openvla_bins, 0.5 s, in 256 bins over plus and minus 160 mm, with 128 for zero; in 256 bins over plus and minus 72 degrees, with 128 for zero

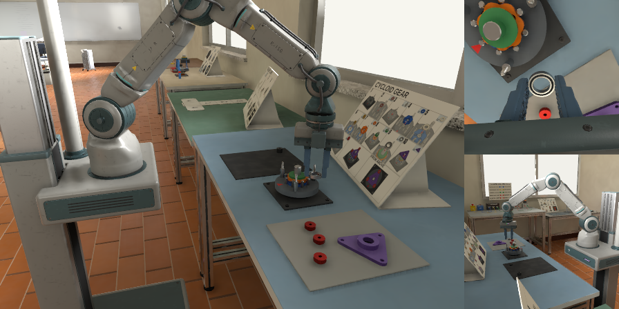R 209 43 832, 1 94 35, 97 8 -24, 31. Base. Camera 441, -1 -93 -36

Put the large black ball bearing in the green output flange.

109 109 176 128 128 128 0 128 128 128
